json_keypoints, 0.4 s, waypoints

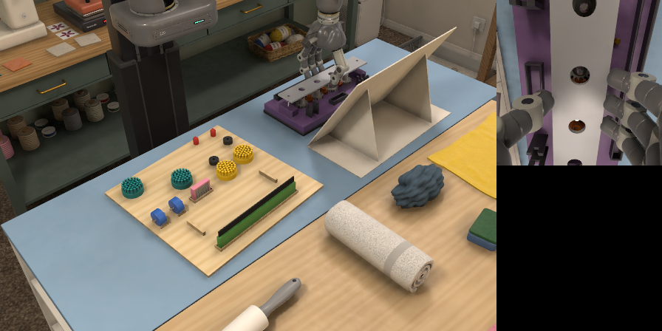R 474 336 957, 0 -2 -100, -99 -12 0, 52, tips 0 -39 175, 30 37 178, 0 36 178, -30 36 178. Base. Camera 1562 -632 1808, -65 41 -64, 56 83 -4
{"arm": {"points": [474.0, 337.4, 1076.7, 509.7, 340.0, 956.6, 437.8, 331.1, 956.9], "thumb": [0.0, -39.3, 175.5], "index": [30.3, 36.5, 177.6], "middle": [0.0, 36.4, 178.0], "ring": [-30.3, 36.3, 177.9]}, "base": [0.0, 0.0, 0.000]}

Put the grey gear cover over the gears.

{"arm": {"points": [473.5, 337.2, 1072.7, 502.6, 339.2, 952.8, 444.9, 331.9, 952.7], "thumb": [0.0, -19.6, 170.6], "index": [30.3, 26.6, 175.7], "middle": [0.0, 25.5, 176.1], "ring": [-30.3, 25.4, 175.9]}, "base": [0.8, 0.0, 0.000]}
